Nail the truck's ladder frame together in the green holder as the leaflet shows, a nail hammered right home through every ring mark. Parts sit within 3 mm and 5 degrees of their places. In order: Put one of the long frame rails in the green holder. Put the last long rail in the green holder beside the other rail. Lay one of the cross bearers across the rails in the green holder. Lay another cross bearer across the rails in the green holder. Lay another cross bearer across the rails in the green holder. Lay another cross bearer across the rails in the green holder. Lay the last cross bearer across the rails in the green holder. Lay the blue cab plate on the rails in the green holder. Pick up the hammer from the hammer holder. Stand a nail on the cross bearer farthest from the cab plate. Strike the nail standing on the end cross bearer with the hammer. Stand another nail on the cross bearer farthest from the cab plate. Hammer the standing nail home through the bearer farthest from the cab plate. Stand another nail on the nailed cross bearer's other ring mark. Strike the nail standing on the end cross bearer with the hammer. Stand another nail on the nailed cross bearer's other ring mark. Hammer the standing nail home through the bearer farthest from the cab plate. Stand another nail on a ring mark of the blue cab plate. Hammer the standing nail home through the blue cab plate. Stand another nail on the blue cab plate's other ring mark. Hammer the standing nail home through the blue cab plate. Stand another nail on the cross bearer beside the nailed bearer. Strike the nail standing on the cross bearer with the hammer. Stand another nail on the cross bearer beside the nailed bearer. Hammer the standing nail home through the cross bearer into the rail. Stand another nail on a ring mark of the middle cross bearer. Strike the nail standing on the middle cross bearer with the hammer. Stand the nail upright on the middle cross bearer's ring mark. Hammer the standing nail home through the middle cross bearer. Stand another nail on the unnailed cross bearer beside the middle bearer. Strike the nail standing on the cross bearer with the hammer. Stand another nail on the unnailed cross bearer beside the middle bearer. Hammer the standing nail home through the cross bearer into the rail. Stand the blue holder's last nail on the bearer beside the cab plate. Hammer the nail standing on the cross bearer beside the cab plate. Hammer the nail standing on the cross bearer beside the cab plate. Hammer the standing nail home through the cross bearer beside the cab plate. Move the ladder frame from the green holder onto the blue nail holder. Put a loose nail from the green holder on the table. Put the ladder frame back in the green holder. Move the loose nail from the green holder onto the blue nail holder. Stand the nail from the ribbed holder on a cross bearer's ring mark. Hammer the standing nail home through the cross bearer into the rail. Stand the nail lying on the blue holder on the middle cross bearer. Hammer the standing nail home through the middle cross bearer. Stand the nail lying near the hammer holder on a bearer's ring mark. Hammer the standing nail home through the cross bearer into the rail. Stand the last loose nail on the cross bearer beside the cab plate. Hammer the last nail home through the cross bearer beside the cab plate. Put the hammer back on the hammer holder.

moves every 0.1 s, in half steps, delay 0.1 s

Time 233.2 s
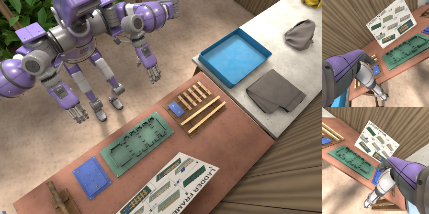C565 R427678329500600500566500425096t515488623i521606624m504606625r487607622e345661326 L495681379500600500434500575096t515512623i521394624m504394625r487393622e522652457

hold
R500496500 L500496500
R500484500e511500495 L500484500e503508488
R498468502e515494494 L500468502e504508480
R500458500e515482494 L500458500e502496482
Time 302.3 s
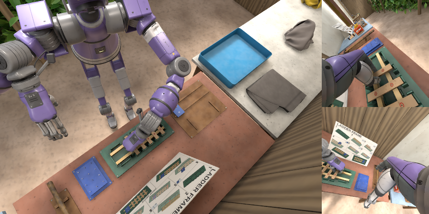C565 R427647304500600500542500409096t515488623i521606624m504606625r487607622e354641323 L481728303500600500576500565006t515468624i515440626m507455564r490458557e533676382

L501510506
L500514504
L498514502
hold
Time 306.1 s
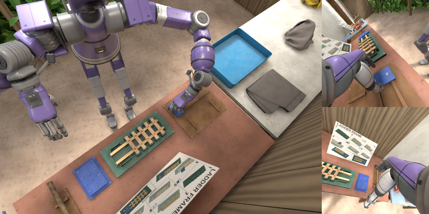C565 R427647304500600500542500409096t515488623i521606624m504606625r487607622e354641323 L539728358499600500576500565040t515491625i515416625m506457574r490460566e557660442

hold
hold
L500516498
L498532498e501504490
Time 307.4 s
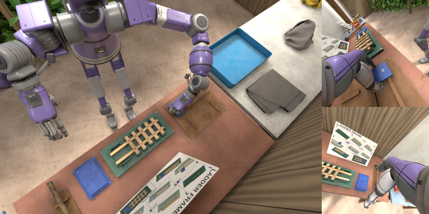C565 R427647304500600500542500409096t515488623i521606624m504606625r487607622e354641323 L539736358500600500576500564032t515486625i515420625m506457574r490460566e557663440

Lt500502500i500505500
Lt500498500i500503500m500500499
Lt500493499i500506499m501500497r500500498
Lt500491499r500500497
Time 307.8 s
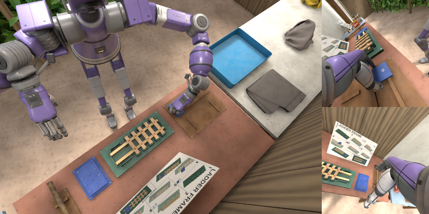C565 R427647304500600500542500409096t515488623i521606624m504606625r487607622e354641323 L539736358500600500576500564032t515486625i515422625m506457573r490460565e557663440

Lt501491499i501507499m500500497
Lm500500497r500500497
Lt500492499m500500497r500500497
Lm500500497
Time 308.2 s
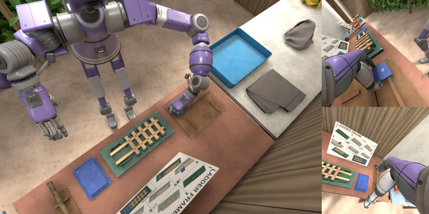C565 R427647304500600500542500409096t515488623i521606624m504606625r487607622e354641323 L539736358500600500576500564030t515484624i515422625m506457569r490460561e557663440

Lm500500497r500500497
L500496500
L500474500m500499498r500499498
L498448498
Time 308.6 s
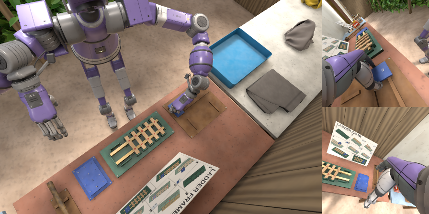C565 R427647304500600500542500409096t515488623i521606624m504606625r487607622e354641323 L539734358500600500576500565030t515484624i515422625m506457566r490460559e557662440

L489434491
L476434479t501493499m500499499r500499499
L452454459
L432480438
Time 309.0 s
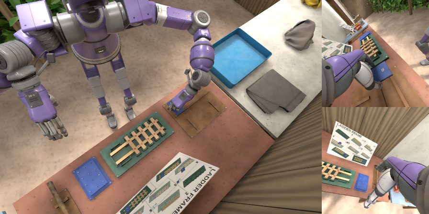C565 R427647304500600500542500409096t515488623i521606624m504606625r487607622e354641323 L534721353500600500576500565031t515484624i515422625m506455565r490458557e558660438

L419494427
L419500427e491528421
L419500429e487524416
L419500429e479524413
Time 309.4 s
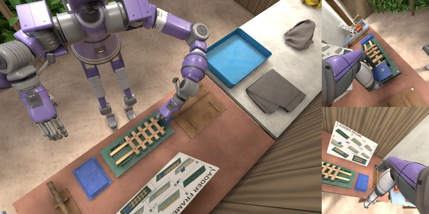C565 R427647304500600500542500409096t515488623i521606624m504606625r487607622e354641323 L516721337500600500576500564031t515484624i515422625m506455565r490458557e556666421

L417500429
L419500429
L419500429
L418498427
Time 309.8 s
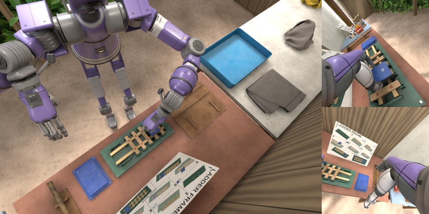C565 R427647304500600500542500409096t515488623i521606624m504606625r487607622e354641323 L499721321500600500576500564031t515484624i515422625m506455565r490458557e548671402

L419500429
L419500429e445502415
L418500427
L421502427
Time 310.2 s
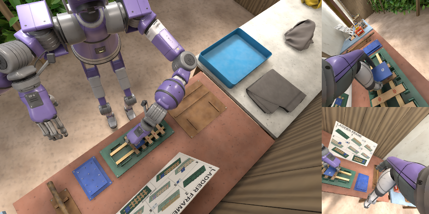C565 R427647304500600500542500409096t515488623i521606624m504606625r487607622e354641323 L481721305500600501576500564031t515484624i515422625m506455565r490458557e536673383

L423508431
L432516440
L456530461
L482536482
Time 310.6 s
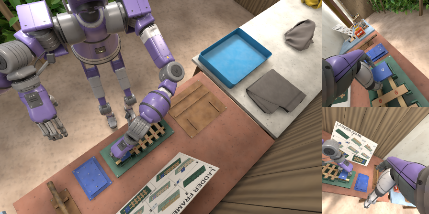C565 R427647304500600500542500409096t515488623i521606624m504606625r487607622e354641323 L467724293500600500577499564031t515484624i515422625m506455565r490458557e522674371

L496526496
hold
hold
hold
L504508502
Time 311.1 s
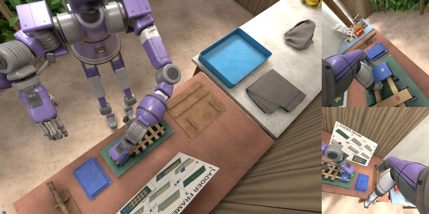C565 R427647304500600500542500409096t515488623i521606624m504606625r487607622e354641323 L467727292500600500576500564031t515484624i515422625m506455565r490458557e521676371

L506514503
L504518502
L502516502
L500510500
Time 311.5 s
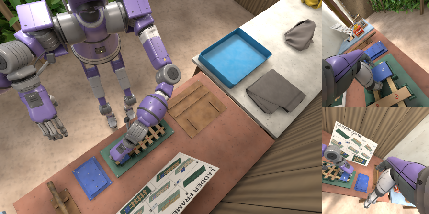C565 R427647304500600500542500409096t515488623i521606624m504606625r487607622e354641323 L468730293500600500576500564031t515484624i515422625m506455565r490458557e520677372

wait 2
Lt500494500i500506500r500499500
Lt500498500i500502500r500499500
Lt500501500i500499500r500501500
Lt500501500r500501500
Lt500502500i500498500
Lt500502500i500497500
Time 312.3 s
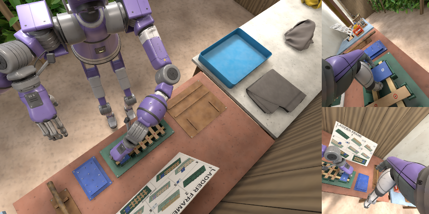C565 R427647304500600500542500409096t515488623i521606624m504606625r487607622e354641323 L468731292500600500576500564036t515487624i515419625m506455565r490459557e520677372

Lt500503500i500497500
Lm500501503r500501503
Lt500502500m500501505r500501506
Lm500501507
L500496500m500500506r500500505
L500474500m500500504r500500503
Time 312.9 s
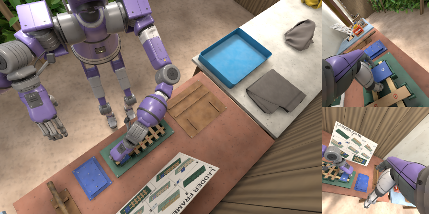C565 R427647304500600500542500409096t515488623i521606624m504606625r487607622e354641323 L468731292500600500576500564038t515490624i515417625m506456571r490460563e520677372

L500450500e515472494
L502436500500496500500r500500501
L504436500500488500500m500500501
L504450500500476500500r500500501
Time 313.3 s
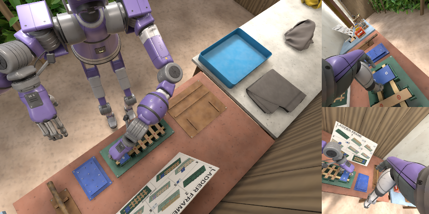C565 R427647304500600500542500409096t515488623i521606624m504606625r487607622e354641323 L468720292500600499575500566038t515490624i515417625m506456574r490460565e524671371

L506468503502468500500
L506480503502464500500
L506486501500462500500
L506488501500462500500
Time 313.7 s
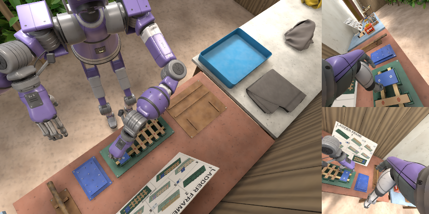C565 R427647304500600500542500409096t515488623i521606624m504606625r487607622e354641323 L469713293500600500557500582038t515490624i515417625m506456574r490460566e527670373

L508490503500462500500
L508490503500462500500
L506492503500462500500
L504492500500464500500e496496496
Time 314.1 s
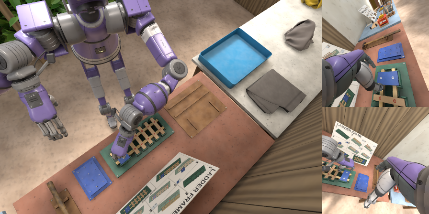C565 R427647304500600500542500409096t515488623i521606624m504606625r487607622e354641323 L471711293500600500531500595038t515490624i515417625m506456574r490460566e527670373

L506494501500464500500
L506494501500462500500
L506496503500464500500
L506494503502464500500
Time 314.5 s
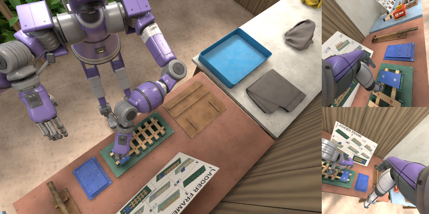C565 R427647304500600500542500409096t515488623i521606624m504606625r487607622e354641323 L472710293500600500504500600038t515490624i515417625m506456574r490460566e526670372

L506494501502464502500
L508496501502462502500
L508496501502462502500
L508496503502464504500
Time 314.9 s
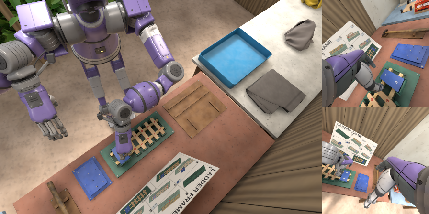C565 R427647304500600500542500409096t515488623i521606624m504606625r487607622e354641323 L473709294498600501476499597038t515490624i515417625m506456574r490460566e522671370

L508498503502464504500e487500491
L506498501501464506500e485498490
L506498501501464506500
L508498503501464506500
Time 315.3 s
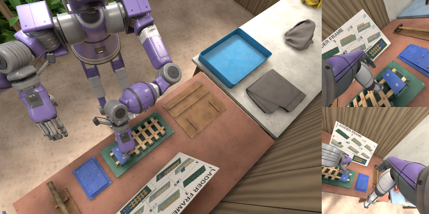C565 R427646304500600500542500409096t515488623i521606624m504606625r487607622e354641323 L475708294493600500451496587038t515490624i515417625m506456574r490460566e519672368

L508500503503464508500
L508498503503464508500
L508498501501464508500
L508500501501466510500e492498495
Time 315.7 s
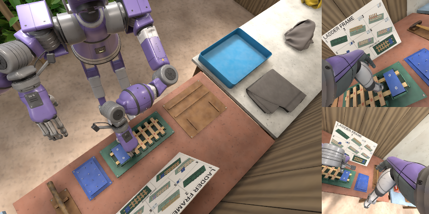C565 R427647304500600500542500409096t515488623i521606624m504606625r487607622e354641323 L476708295487599499430491570038t515490624i515417625m506456574r490460566e516673367

L510500503501466510500e501482492
L510500503503464510500e505472490
L508500503503464512500e507470491
L508500503501464512500e509470493
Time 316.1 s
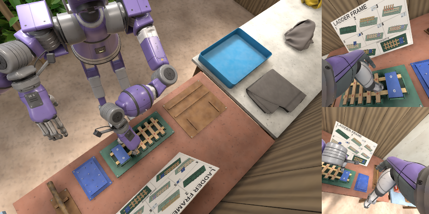C565 R427647304500600500542500409096t515488623i521606624m504606625r487607622e354641323 L478708295479598496415484549038t515490624i515417625m506456574r490460566e516669365

L510500503501466512500e509470495
L510500503502466514500e509472495
L510502501500466514500e509472495
L508502503500466514500e508478497
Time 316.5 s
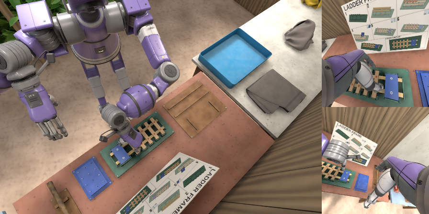C565 R427647304500600500542500409096t515488623i521606624m504606625r487607622e354641323 L479708296471595489407475525038t515490624i515417625m506456574r490460566e518663364

L508500503500466514500e504494500
L508502503500466514500e502506502
L508504505500468514500e504500502
L510502505500468514500e508494503
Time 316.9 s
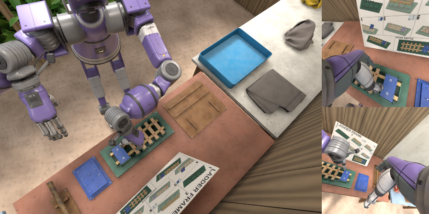C565 R427647304500600500542500409096t515488623i521606624m504606625r487607622e354641323 L481708296465592481406465501038t515490624i515417625m506456574r490460566e519662365

L510502503500466516500e510498505
L508504503500468516500
L508504505500466516500
L508502505500468514500
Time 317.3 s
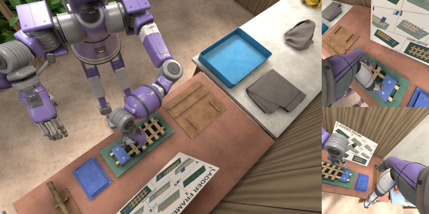C565 R427647304500600500542500409096t515488623i521606624m504606625r487607622e354641323 L482709296460587472414454479038t515490624i515417625m506456574r490460566e521663366

L506504503501472512500
L504502500499484508500
L502500500500494504500
hold
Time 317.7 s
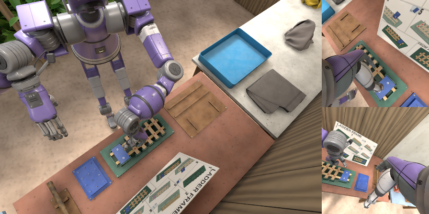C565 R427647304500600500542500409096t515488623i521606624m504606625r487607622e354641323 L484709297459584465422447465038t515490624i515417625m506456574r490460566e522665367

hold
hold
hold
L500502502500494502500
L502502502500490504500
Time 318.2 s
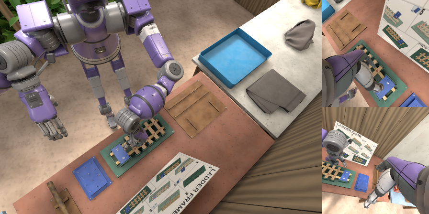C565 R427647304500600500542500409096t515488623i521606624m504606625r487607622e354641323 L483709297459584464424447463038t515490624i515417625m506456574r490460566e522665367

L502500502500492504500
hold
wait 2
Lt504498501i500496500m500500501
Lt530482499i501481497m499501515r500501506
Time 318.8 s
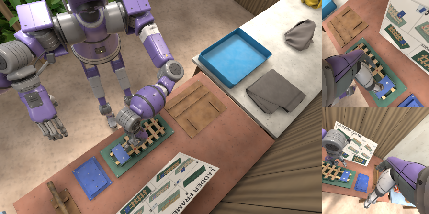C565 R427647304500600500542500409096t515488623i521606624m504606625r487607622e354641323 L484709297459583462426446461038t515490624i515417625m506456574r490460566e522666368

Lt551458486i505462489m497471545r498492533
Lt549437468i508453479m497418544r495450553
Lt519429455i508465481m499398514r492406532
Lt489443461i507477482m501423486r494405497
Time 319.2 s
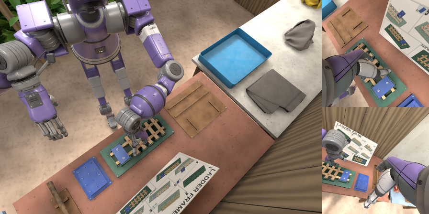C565 R427647304500600500542500409096t515488623i521606624m504606625r487607622e354641323 L484709297459583462426445461037t572441605i521373611m503405627r486435615e522666368

Lt485469478m501468482
Lt493490493i502497497m501493494
Lt499500501i500516511m500509505r501500499
Lt503503503i498540514m500532512r502520512
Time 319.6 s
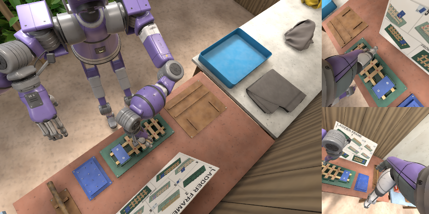C565 R427647304500600500542500409096t515488623i521606624m504606625r487607622e354641323 L484709297459583462426446461028t560399575i526359599m504353608r482357599e522666368

Lt503504503i497550506m500552507r503545514
Li498541495m500549497r503552503
Lt502503501i499521494m500529493r502541494
Lt501501501i500508497r501521492
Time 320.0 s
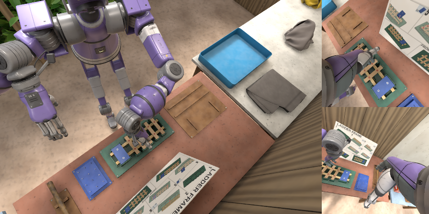C565 R427647304500600500542500409096t515488623i521606624m504606625r487607622e354641323 L484709297459583462426446461000t564403578i523414607m504409615r486408611e522666368

Lt501502501i500503498m500504497
hold
Rm500499500 Li500501499
Ri498500500m500485500r500492501
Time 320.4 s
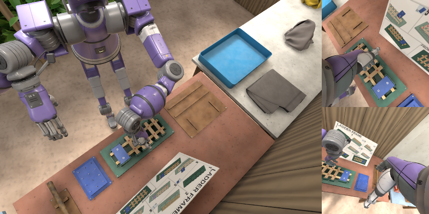C565 R427647304500600500542500409096t515488623i521606624m504606625r487607622e354641323 L484709297459583462426446461000t564404579i523419605m504416611r486421605e522666368

Ri496500500m500453485r500462496
Ri495500500m501445465r502437471
Rm502458453r502446450
Ri498500500m502482464r503472454
